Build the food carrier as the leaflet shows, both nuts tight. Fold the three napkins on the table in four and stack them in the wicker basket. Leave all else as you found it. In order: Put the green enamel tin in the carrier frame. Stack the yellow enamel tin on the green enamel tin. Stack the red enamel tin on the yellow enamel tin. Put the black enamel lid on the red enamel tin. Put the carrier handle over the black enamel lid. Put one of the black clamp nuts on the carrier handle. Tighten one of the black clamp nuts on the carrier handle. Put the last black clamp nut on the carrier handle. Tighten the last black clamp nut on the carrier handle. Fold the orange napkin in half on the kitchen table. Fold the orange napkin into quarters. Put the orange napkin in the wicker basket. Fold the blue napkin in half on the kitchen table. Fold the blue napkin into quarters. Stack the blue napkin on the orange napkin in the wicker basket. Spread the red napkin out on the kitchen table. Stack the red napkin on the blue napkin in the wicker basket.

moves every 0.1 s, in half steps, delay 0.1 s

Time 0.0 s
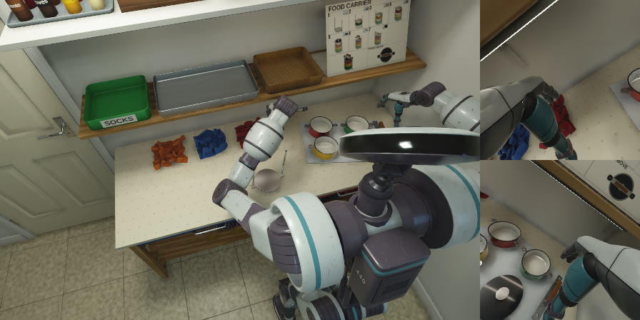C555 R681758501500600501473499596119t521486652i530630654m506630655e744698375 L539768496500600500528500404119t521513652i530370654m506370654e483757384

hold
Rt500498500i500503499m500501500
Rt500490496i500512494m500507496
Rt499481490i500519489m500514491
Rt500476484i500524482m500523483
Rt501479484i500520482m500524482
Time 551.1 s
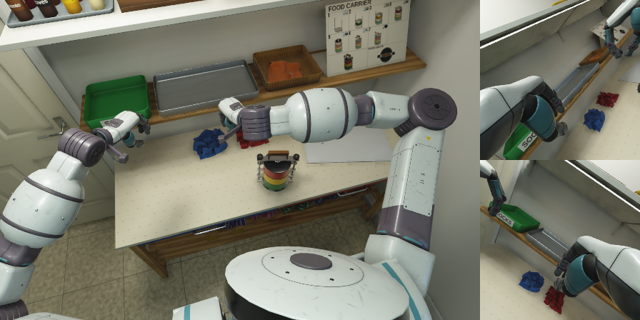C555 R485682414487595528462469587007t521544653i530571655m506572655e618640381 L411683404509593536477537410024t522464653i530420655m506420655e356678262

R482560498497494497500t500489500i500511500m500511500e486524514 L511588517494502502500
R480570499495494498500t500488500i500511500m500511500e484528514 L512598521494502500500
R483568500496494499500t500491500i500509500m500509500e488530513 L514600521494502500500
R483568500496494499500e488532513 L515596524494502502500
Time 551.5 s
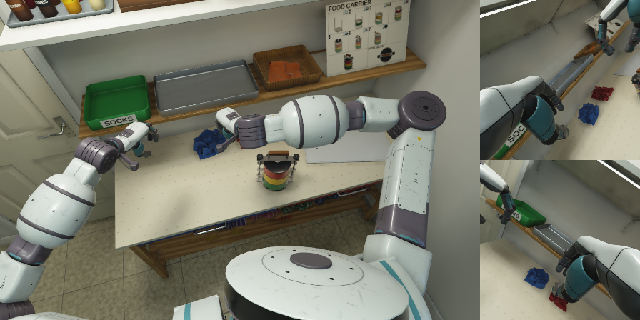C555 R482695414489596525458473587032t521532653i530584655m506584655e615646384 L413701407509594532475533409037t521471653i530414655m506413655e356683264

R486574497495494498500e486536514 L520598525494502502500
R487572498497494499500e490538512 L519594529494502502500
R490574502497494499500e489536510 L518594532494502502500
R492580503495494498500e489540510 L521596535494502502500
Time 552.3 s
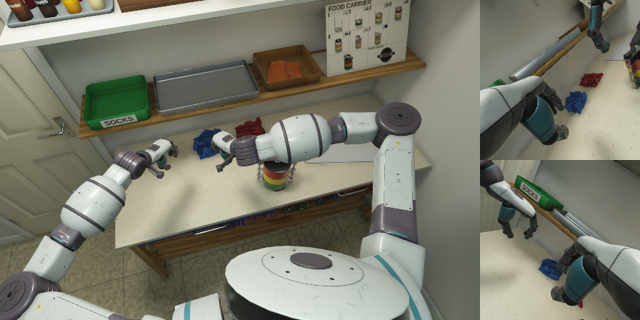C555 R477726414490598518450479584042t521527653i530589655m506590655e611661389 L420741420508597523471524407037t521471653i530414655m506413655e361696280

R497586514498494501500e496548506 L523586547497502503500
R495588517498494501500e493548505 L525584551
R497588520e491550505 L528582554499502503500
R495584521498496501500e491548503 L529578558496504501500
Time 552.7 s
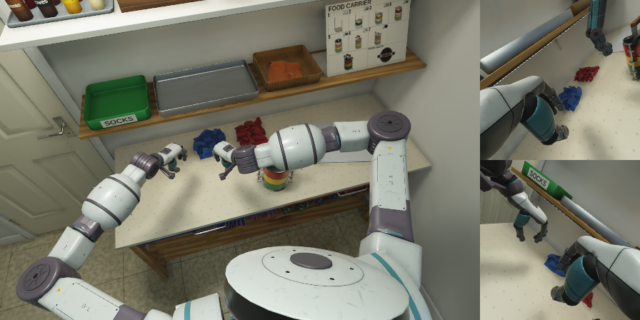C555 R476742416490598516447481583042t521527653i530589655m506590655e609671390 L425758428507598520469521407037t521471653i530414655m506413655e367704291

R494582524498494501500e491548503 L529576562
R494576525500494500500e488542502 L527568569499502503500
R494576525500496500500e486542503 L529570570497502503500
R491564527500496500500 L530560576499504503500
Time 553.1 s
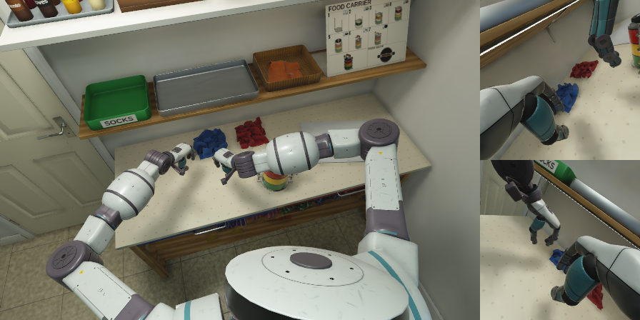C555 R475760421490598515444482581042t521527653i530589655m506590655e607680391 L430774441507598517467519407037t521471653i530414655m506413655e376712305

R489558527500496500500 L529554581499504503500
R485552529500496500500 L529550585497502503500e578518580
R482544528501496502500 L527540586499502503500e584514580
R485532522 L522530573499502503500e577512566
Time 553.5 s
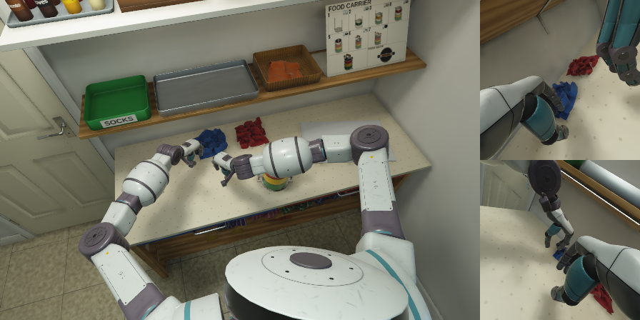C555 R472775427490599514441483579042t521527653i530589655m506590655e602688392 L437788460506599514464515408037t521471653i530414655m506413655e391717322

R489522517501498502500 L515520552e560510549
R495508508 L506508528501500502500e532504525
Le509500507
R499500498 L497498499
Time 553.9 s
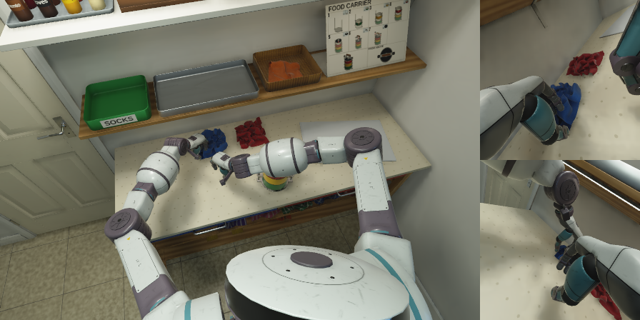C555 R470780432489599514440483578042t521527653i530589655m506590655e599690392 L440793471505599512463513408037t521471653i530414655m506413655e404719333

hold
hold
L501500502
hold
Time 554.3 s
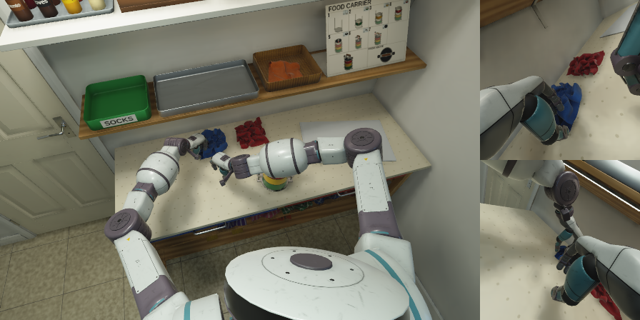C555 R469780431489598514440482578042t521527653i530589655m506590655e600691392 L440793471505599513463514408037t521471653i530414655m506413655e404719333

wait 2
L500500500
hold
R503500501 L503500501
hold
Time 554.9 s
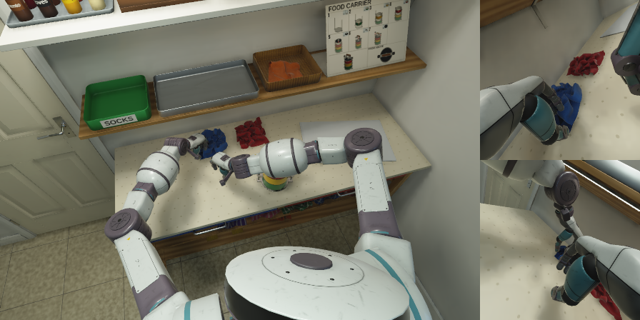C555 R469780431489598514440482578042t521527653i530589655m506590655e600691392 L440793471505599513463514408037t521471653i530414655m506413655e404719333

R500498500
hold
hold
L500502506504502499500t500503500i500497500m500497500
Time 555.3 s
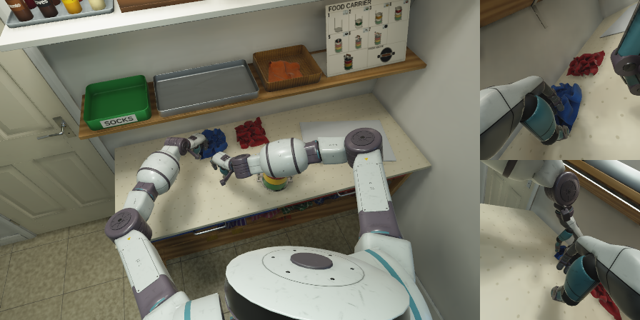C555 R470780431489598514440482578042t521527653i530589655m506590655e600691392 L440793472505599513463514408037t521471653i530414655m506413655e404719333

L500504513507502495500t500504500i500496500m500496500
L500508519511502494500
L500510523514502493500
L502514525516502492500
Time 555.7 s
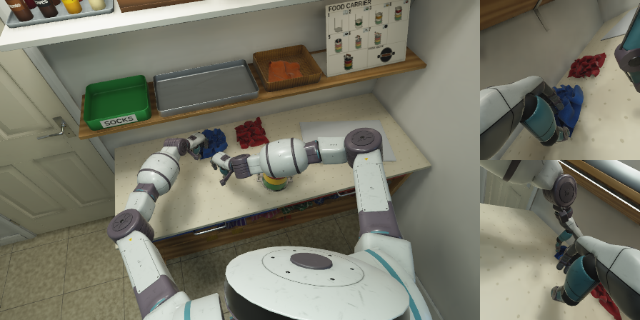C555 R470780431489598514440482578042t521527653i530589655m506590655e600691392 L441794474508598517462519409043t521474653i530410655m506410655e406722333

L499518522519502493500
L501522515519504493500
L500524506515502495500
L499528503509500497500
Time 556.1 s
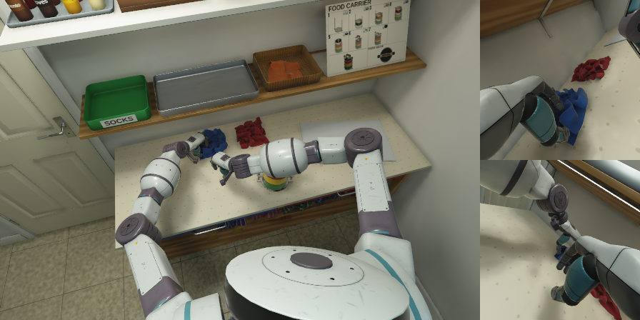C555 R470780431489598514440482578042t521527653i530589655m506590655e600691392 L441797479513595529461532413044t521474653i530410655m506409655e410729332

L498528501
L502526499
L502520499
L500510500
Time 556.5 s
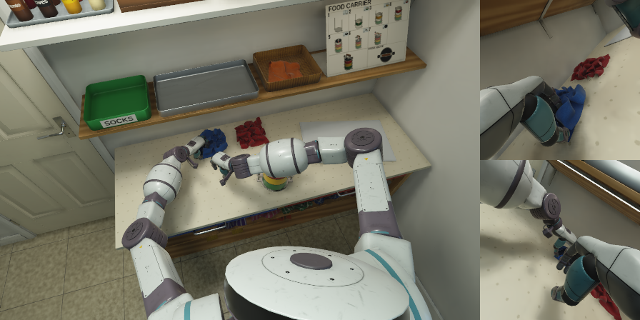C555 R470780431489598514440482578042t521527653i530589655m506590655e600691392 L441803479515593533462536415044t521474653i530410655m506409655e414735331

L497506499500500500500
L495506498
L494506494
L487506488
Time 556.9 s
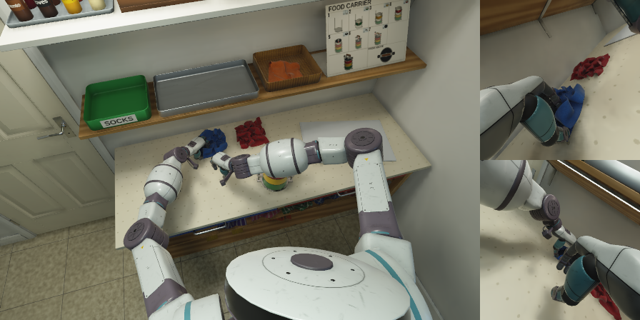C555 R470780431489598514440482578042t521527653i530589655m506590655e600691392 L441803479515593533462536415043t522473653i530410655m506409655e414735331

L483504483t499503501
L482504481t499505501e475498484
L485504482t498506501
L483504483
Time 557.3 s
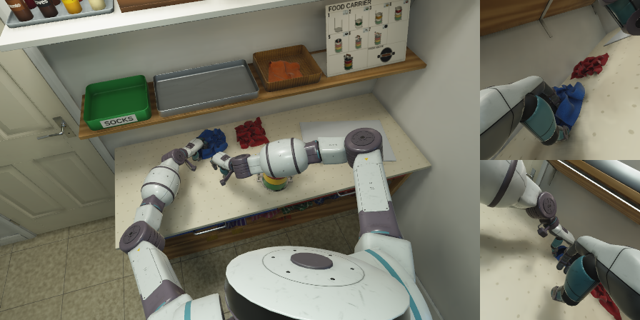C555 R470780431489598514440482578042t521527653i530589655m506590655e600691392 L438804476515593533462536415041t522471653i530410655m506409655e410735329

L483506483t498507501
L482506481
L482506481t498508501
L481506481t499509501
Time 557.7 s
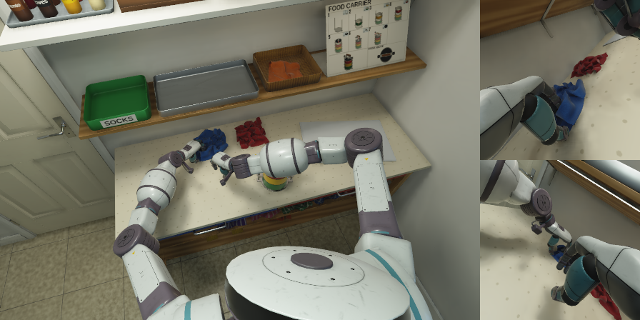C555 R470780431489598514440482578042t521527653i530589655m506590655e600691392 L436803474515593533462536415041t522471653i530410655m506409655e406735325

L481506481
L481506481t499510501
L482506481t498511501
L482506481
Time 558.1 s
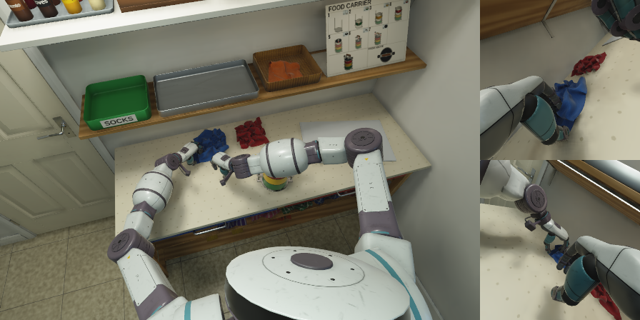C555 R470780431489598514440482578042t521527653i530589655m506590655e600691392 L432803470515593533462536415042t522472653i530410655m506409655e403735322

L481508481t498511500
L486508484
L489508487
L491508493
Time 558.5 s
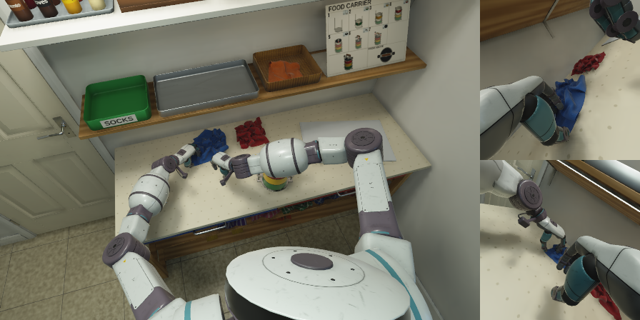C555 R470780431489598514440482578042t521527653i530589655m506590655e600691392 L429803466515593533462536415044t521474653i530410655m506409655e399736318

hold
Lt498510501
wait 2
L497498497t498510501
L497492497t499505501i499503500m500503500
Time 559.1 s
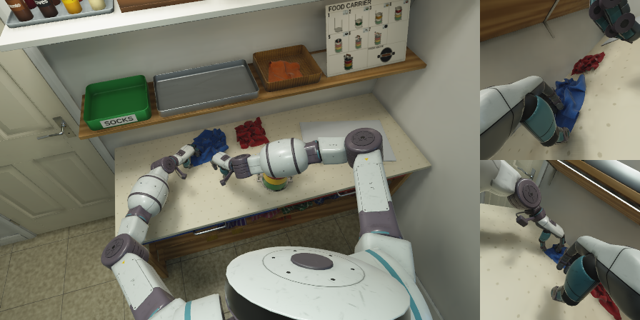C555 R470780431489598514440482578042t521527653i530589655m506590655e600691392 L429803466515593533462536415044t522474653i530410655m506409655e399736318

L497494499496496501500t500497500i499504499m500504499
L501498502492492501500i500504500e490470514
L502500506486488503500t501492500m500502500
L500502506483484506500t501495499i500502500m500501500
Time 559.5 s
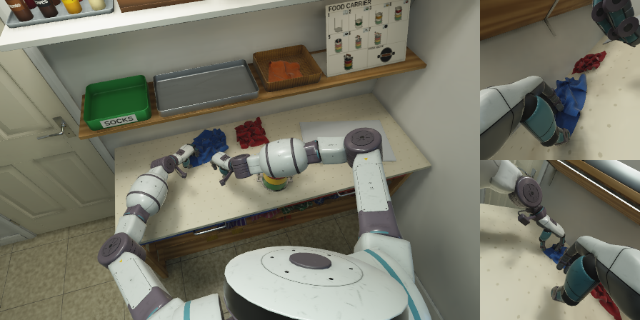C555 R469780431489598514440482578042t521527653i530589655m506590655e600691392 L428802465514594531463534413044t521477654i529413654m506412654e397733318

L500504506481482507500t501487497i500508498m500505499
L498506505481480507500t500498500i500499500m500501500
L498504507481480505500i500498500
L498504507481482505500m500498501
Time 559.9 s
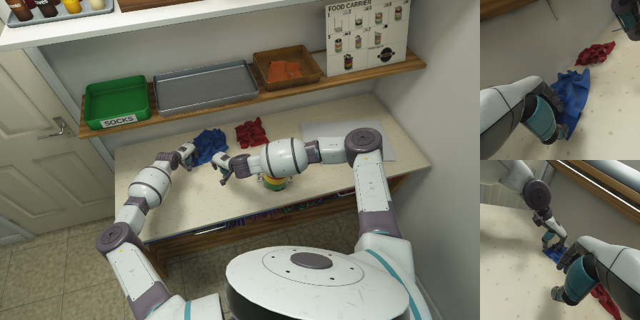C555 R470780431489598514440482578042t521527653i530589655m506590655e600691392 L428803466507598519475520405028t522466652i530418654m506416654e397725324

L498504507481482507500
L500504506483482506500m500499500
L500504506485484505500
L499502504489488506500
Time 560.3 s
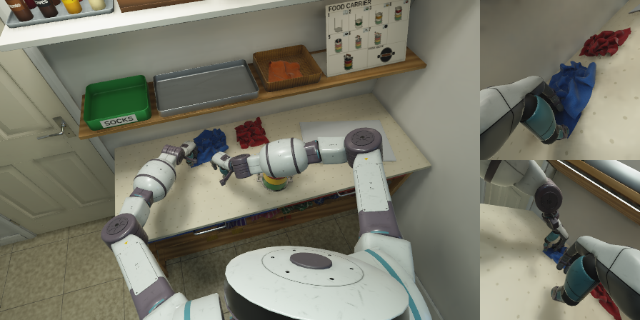C555 R470780431489598514440482578042t521527653i530589655m506590655e600691392 L427804467502600506487507401035t521470653i530414654m506414655e402721330

L503508501
L499514498
L499516498
L500512500t500498500i500501500m500501500
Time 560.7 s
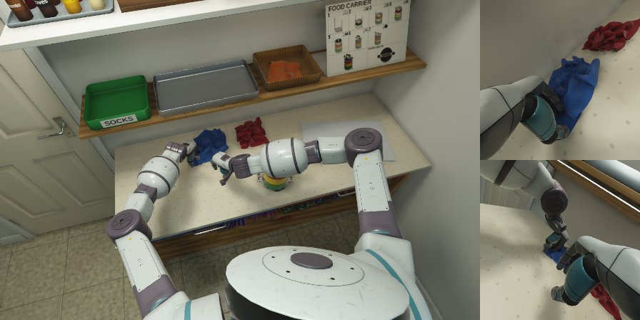C555 R470780431489598514440482578042t521527653i530589655m506590655e600691392 L427805467500600502493502400036t521470653i530414654m506414654e404721333

Lt500497499
L500510500t500492499i500503500m500502500
L501512502t501486497i500507499m500503499
Lt502479495i500511497m500505498
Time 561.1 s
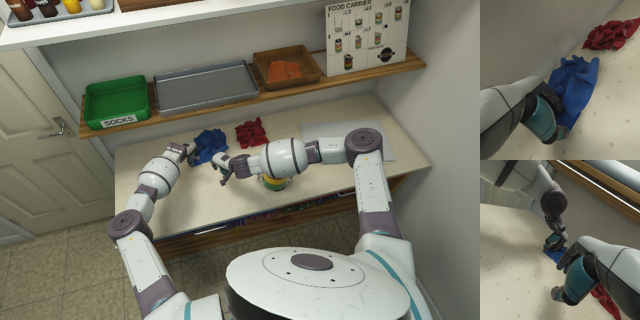C555 R470780431489598514440482578042t521527653i530589655m506590655e600691392 L427806467500600501493501400034t521470653i530415654m506415654e405721333

Lt502473492i500513496m500507497
Lt502479494i500510497m500507498
L500506500502500499500i500507498
Li500505499m500504500
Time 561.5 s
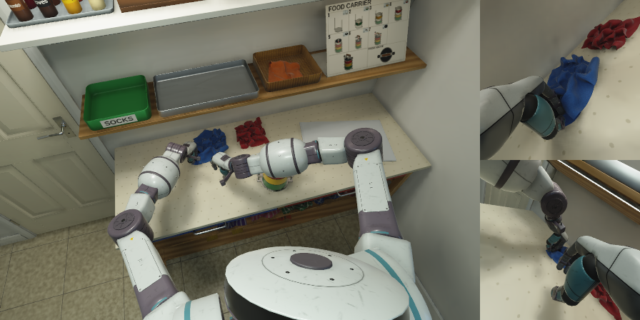C555 R470780431489598514440482578042t521527653i530589655m506590655e600691392 L427807468500600502493502400001t523446647i530427651m506422652e405721333

Lt500497500i500504500
Lt500500501i500503500m500501501
L500506500t501493498i499508498m500503500
Lt501491497i499510498m500504500
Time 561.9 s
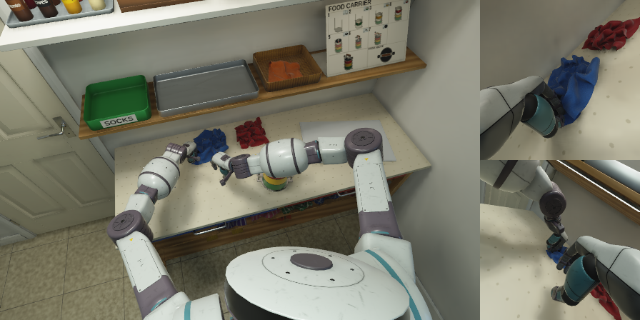C555 R470780431489598514440482578042t521527653i530589655m506590655e600691392 L427807468500600502493502400000t523446648i530428652m506425652e405722333

Lt501490496i500510497m500505499
Lt501489496i500510497
L499508498t501490497i500510497m500503500
hold
Lt502491497i500510497m500503500
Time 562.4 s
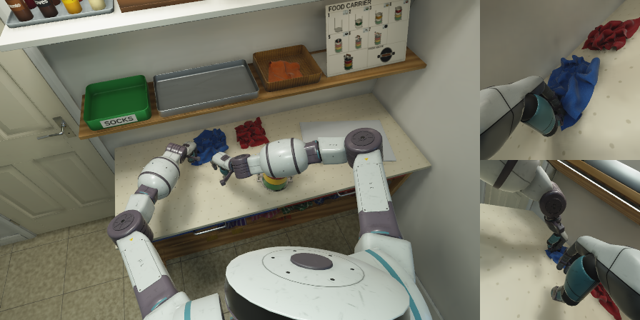C555 R470780431489598514440482578042t521527653i530589655m506590655e600691392 L427807468500600503493503400000t522443648i530431652m506430652e405722333

Lt502489496i500511496m500504499
hold
hold
Lt502488495i499512496m500503499
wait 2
Lm501503499
Li499512495
L502502499t503487495
L502492499
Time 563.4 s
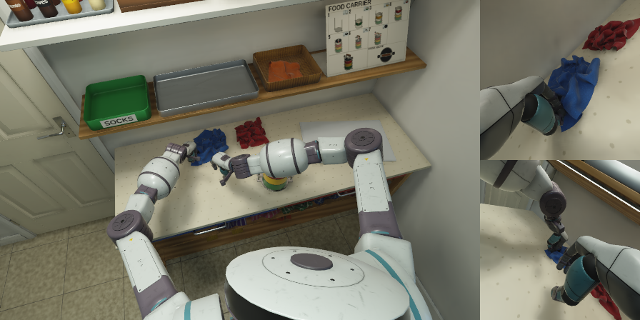C555 R470780431489598514440482578042t521527653i530589655m506590655e600691392 L427806468500600503493503400000t521443649i530431653m506433652e405721333

L500486500t502491496i500509496m500501499
Lt501509502i500496500m499489502
Lt500526504i500484501m499479502
Lt500536505i500477502m499475503
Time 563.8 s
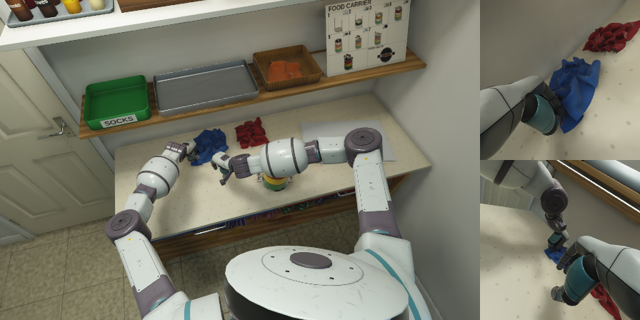C555 R470779431489598514440482578042t521527653i530589655m506590655e600691392 L427804468500600502493502400000t522445649i530429653m506428653e404721332

Lt499528503i500479501m500482501
hold
hold
hold
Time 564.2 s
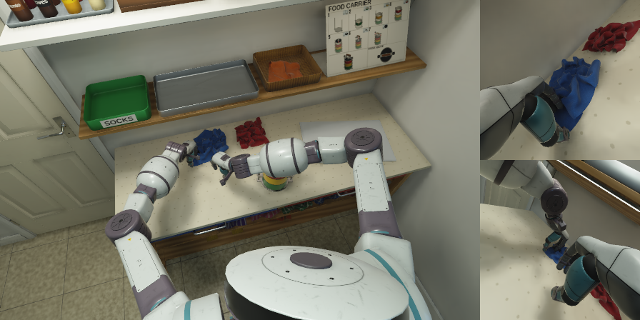C555 R470780431489598514440482578042t521527653i530589655m506590655e600691392 L427805467500600502493502400050t521477654i530406654m506407655e404721332

Lt500501500
hold
L500500500
hold
L501496502502498499500
L499494504504498499500
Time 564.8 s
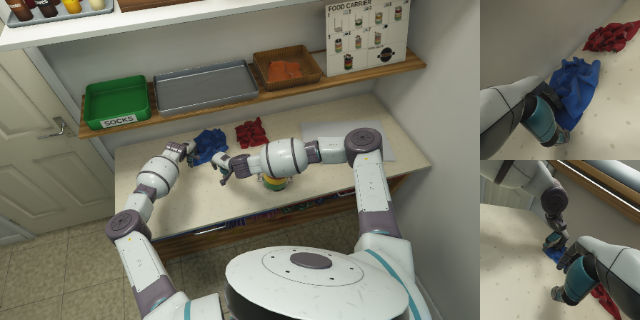C555 R470780431489598514440482578042t521527653i530589655m506590655e600691392 L427804468500600502493502400052t521478654i530406654m506406654e404720332

L499494504504498499500
L499494503504498499500e496492499
L501494502503498501500e496492499
L499492504503498501500e496496499
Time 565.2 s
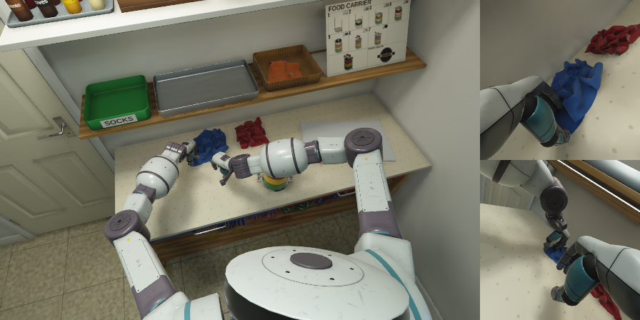C555 R470780431489598514440482578042t521527653i530589655m506590655e600691392 L427803469500600505494505400052t521478654i530406654m506406654e403720332

L501498504502498499500e497502499
L499496503504498499500e497500499
L499494503e499498498
hold
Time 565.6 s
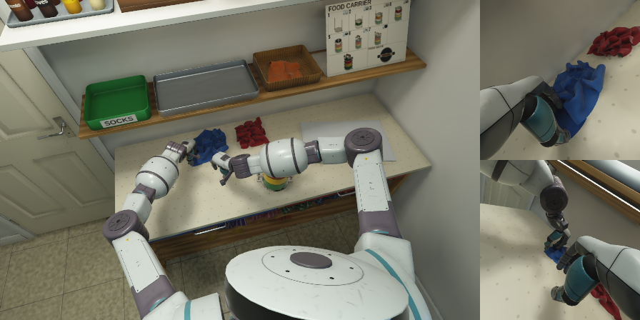C555 R470779432489598514440482578042t521527653i530589655m506590655e600691392 L427801469501600507496507400052t521478654i530406654m506406654e402719332

hold
hold
hold
hold
